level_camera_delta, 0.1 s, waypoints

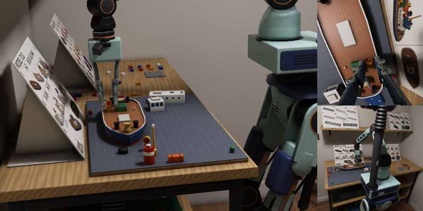R -167 418 1530, 0 100 0, -99 0 -12, 25. Base. Camera 1321, -1 28 96, 100 4 0

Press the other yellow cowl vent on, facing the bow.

R500501500500500501500 B500499500
